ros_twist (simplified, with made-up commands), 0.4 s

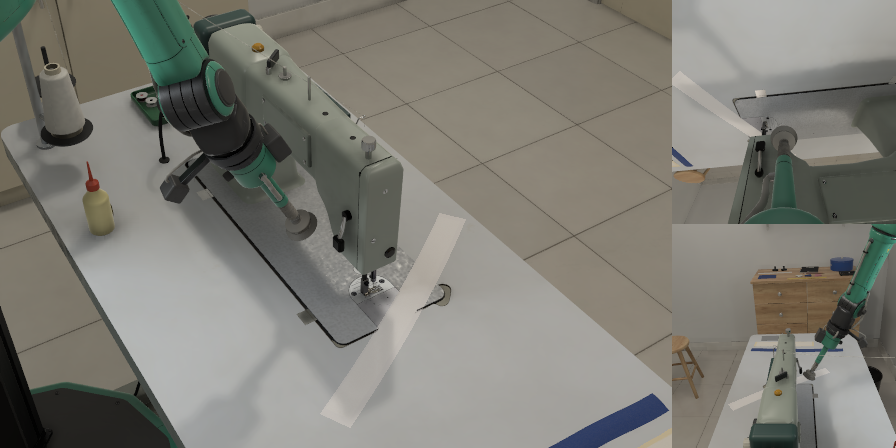R 471 123 118, 32 33 -89, -69 72 2, 40. Camera 704 -716 864, -17 74 -65, 98 22 0

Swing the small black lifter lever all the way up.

twist: {linear: {x: 0.013, y: 0.010, z: -0.036}, angular: {x: -0.01, y: -0.01, z: 0.01}}
gripper: {position: 0.040}
